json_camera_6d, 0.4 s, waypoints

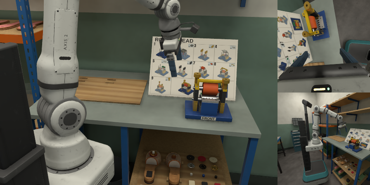R 146 -105 992, 23 79 56, -28 61 -74, 110. Base. Camera 547, 1 -91 -41
{"arm": {"position": [0.146, -0.105, 0.992], "rotation": [0.934, -0.014, -0.357, -0.275, 0.608, -0.745], "gripper": 0.110}, "base": [0.000, 0.000, 0.000]}

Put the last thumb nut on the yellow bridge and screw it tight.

{"arm": {"position": [0.144, -0.105, 0.991], "rotation": [0.935, -0.018, -0.354, -0.270, 0.608, -0.746], "gripper": 0.110}, "base": [0.000, 0.000, 0.000]}
